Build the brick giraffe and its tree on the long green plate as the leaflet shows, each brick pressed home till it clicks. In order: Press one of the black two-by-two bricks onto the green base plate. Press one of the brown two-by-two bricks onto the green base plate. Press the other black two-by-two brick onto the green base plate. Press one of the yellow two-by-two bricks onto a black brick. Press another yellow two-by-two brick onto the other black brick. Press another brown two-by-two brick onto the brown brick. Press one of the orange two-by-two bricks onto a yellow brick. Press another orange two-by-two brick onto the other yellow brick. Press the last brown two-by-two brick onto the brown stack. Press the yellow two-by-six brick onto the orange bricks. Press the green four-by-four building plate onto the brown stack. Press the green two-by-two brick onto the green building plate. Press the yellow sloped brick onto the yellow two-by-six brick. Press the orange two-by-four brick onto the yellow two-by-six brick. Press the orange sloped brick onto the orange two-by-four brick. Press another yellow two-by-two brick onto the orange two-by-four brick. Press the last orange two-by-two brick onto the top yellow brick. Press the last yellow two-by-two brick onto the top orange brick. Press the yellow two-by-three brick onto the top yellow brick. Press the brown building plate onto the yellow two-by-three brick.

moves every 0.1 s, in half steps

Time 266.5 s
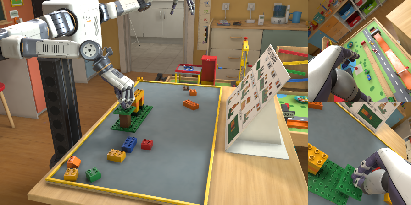C524 R471602488500600500596500471000t515542624i524550625m506550625r490540561l479540555e365546492 L538542670500600500403500526096t515512623i521394624m504394625r487393622l472396602e480533741

R496518500t500504499
R496524500t502517494i498492497m499492497e498510504
R494532502t504528487i496486494m499487493r500501499l500501499e498508500
R492540501t504532483i495484492m498485491r500501498l500501498
R490546503t504526487i496487494m499488493r500501497
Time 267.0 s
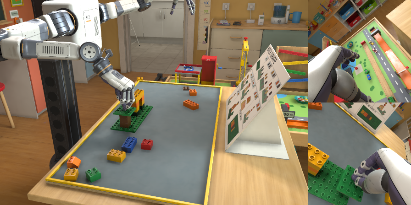C524 R471603488503600499596497471000t514546623i523549625m505548624r490542560l478541554e364547492 L538542670500600500403500526096t515512623i521394624m504394625r487393622l472396602e480533741

Rt504525487m500489493l500501498
R488546501t504523489i497490496m499490494
Rt504522489i499489495m498491494
Rt504523489
Rt503520490i497493496m499492495
